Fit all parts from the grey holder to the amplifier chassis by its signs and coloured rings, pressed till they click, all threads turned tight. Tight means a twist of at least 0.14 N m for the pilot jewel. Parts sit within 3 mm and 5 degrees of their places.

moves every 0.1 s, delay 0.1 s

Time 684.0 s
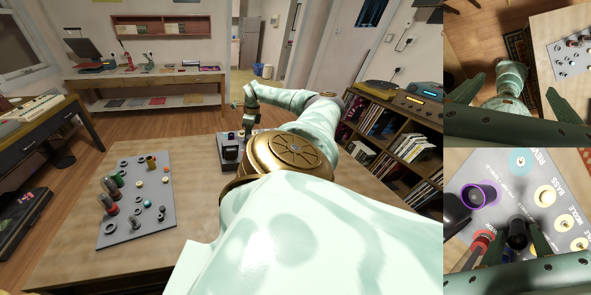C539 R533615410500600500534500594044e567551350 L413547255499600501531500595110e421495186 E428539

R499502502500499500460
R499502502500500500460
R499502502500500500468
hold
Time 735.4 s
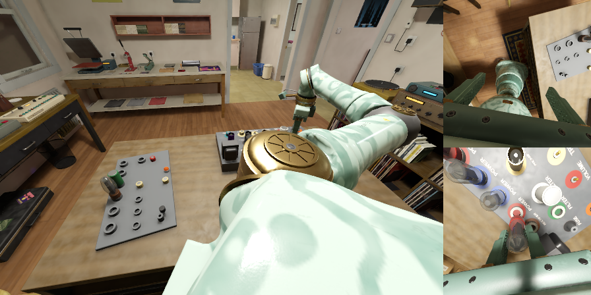C539 R579598394500600500542500591030e588549325 L413547255499600500531500595110e421495186 E428539

R492515505
R493516504
R497514503
R499510502
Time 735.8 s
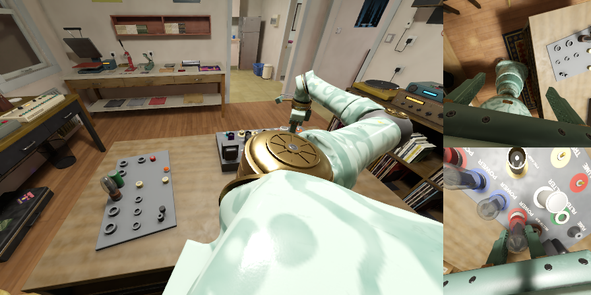C539 R576604395500600500542500591030e587551326 L413547255499600500531500595110e421495186 E428539

R500507501
R500505502
R499504502
R499503502
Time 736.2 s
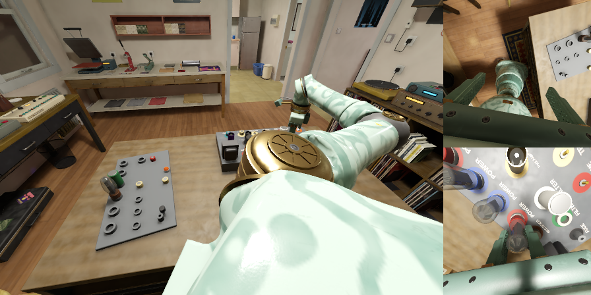C539 R576606396500600500542500591030e586553326 L413547255499600500531500595110e421495186 E428539

hold
hold
R499506501
R499511501
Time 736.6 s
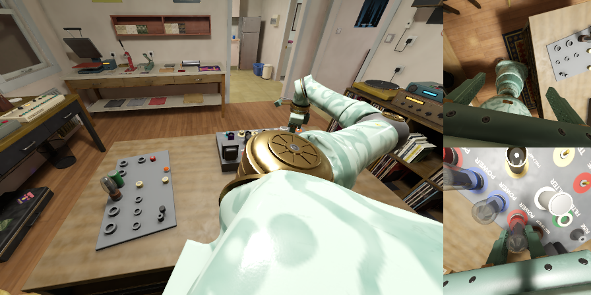C539 R576607395500600500542500591030e586553326 L413547255499600501531500595110e421495186 E428539

R499513502
R499513502e502510494
R498513502
hold
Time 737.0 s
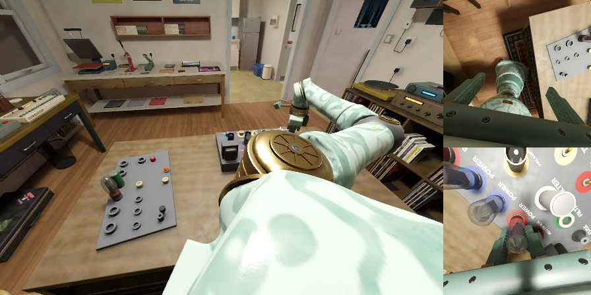C539 R577609396500600500542500591030e586556328 L413548255499600501531500595110e421496187 E428539

hold
hold
R498509502
R498506502
R498503502
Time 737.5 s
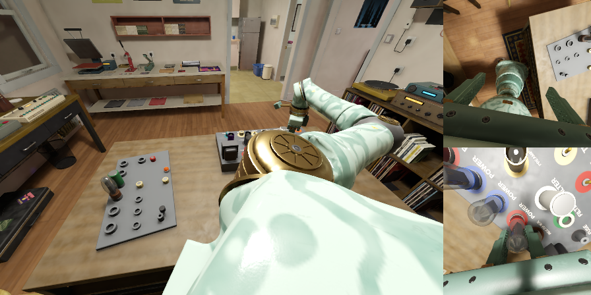C539 R577609396500600500542500591030e586555327 L413548255499600501531500595110e421495186 E428539

R498500502
hold
hold
R497500502500500500515
hold
